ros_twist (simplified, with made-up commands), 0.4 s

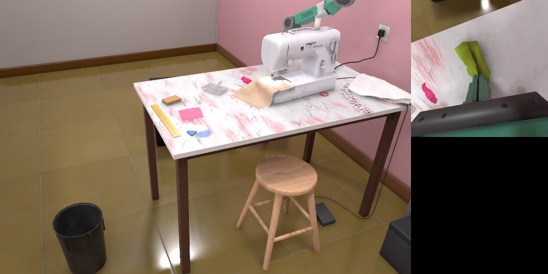R 1 422 790, -23 0 -97, 97 -2 -23, 2. Base. Camera -1111 -1270 1530, 31 79 -52, 93 -37 0

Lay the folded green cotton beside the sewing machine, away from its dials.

twist: {linear: {x: 0.080, y: -0.001, z: -0.040}, angular: {x: 0.01, y: 0.24, z: 0.00}}
gripper: {position: 0.000}
cmd_vel: {linear: {x: 0.000, y: 0.000}, angular: {z: 0.000}}
